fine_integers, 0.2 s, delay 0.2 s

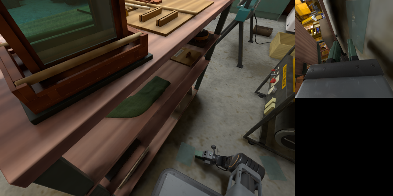R 470 54 69, -3 94 -35, 0 -35 -94, 23. Base. Head 28 48. Camera 10 203 1038, 59 31 -74, 47 -88 0
47014,5376,6909,-19255,-245,309,2293,0,0,0,4899,8384

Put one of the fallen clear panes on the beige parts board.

47004,5384,6925,-19255,-256,305,1692,-1,0,3,4887,8384
